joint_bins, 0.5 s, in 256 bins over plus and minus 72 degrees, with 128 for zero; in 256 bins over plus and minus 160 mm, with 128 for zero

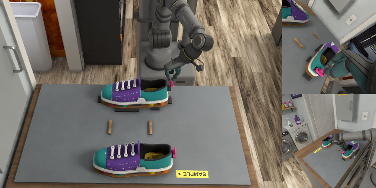R joints -7 2 16 99 -34 96 115, 396 31 1009, 0 0 -100, -2 -100 0, 0, tips 13 33 104, 14 45 106, 6 37 54. Torso joints 438. Base. Camera 1362 -111 1997, -67 1 -75, 1 100 1

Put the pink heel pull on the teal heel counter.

128 128 128 129 128 128 128 0 128 128 128 128 128 128 128 128 128 128 128 128 128
